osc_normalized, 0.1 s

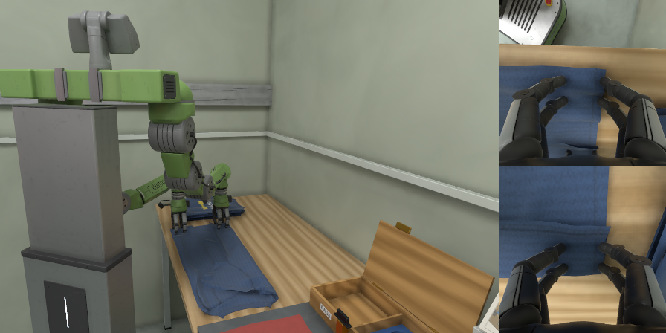R 620 -145 19, 1 0 -100, 80 60 1, 48, tips 19 -32 147, 18 32 147, -18 32 147, -18 -32 147. L 498 14 18, 0 0 -100, 80 60 0, 48, tips 19 32 147, 18 -32 146, -18 -32 147, -18 32 146. Base. Camera -827 -699 650, 94 27 -22, 28 -96 2

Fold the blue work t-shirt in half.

[0.003, 0.002, -0.001, 0.000, 0.000, 0.000, 0.34, 0.000, 0.019, -0.003, 0.000, -0.028, -0.004, 0.000, -0.025, -0.004, 0.000, 0.024, -0.003, 0.000, 0.000, 0.000, 0.000, 0.000, 0.000, 0.34, 0.000, -0.019, -0.003, 0.000, 0.024, -0.006, 0.000, 0.027, -0.004, 0.000, -0.028, -0.004, 0.000, 0.000, 0.000]
